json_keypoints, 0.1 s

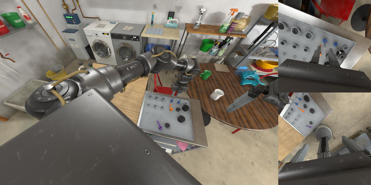R 367 -124 1359, 0 0 -100, 0 -100 0, 110. L 635 123 971, -1 0 -100, 58 -82 0, 26. Base. Head 42 53. Camera 106 49 1590, 45 40 -80, 66 -75 0
{"right": {"points": [367.1, -123.5, 1478.7, 367.1, -58.6, 1358.7, 367.0, -188.6, 1358.7]}, "left": {"points": [635.8, 123.3, 1091.4, 648.4, 104.6, 971.3, 621.8, 142.2, 971.5]}, "base": [0.0, 0.0, 0.000], "head": [0.726, 0.924]}

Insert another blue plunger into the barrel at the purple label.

{"right": {"points": [367.3, -123.3, 1478.7, 367.3, -58.4, 1358.6, 367.1, -188.4, 1358.7]}, "left": {"points": [636.6, 123.3, 1087.2, 649.2, 104.6, 967.1, 622.6, 142.2, 967.3]}}
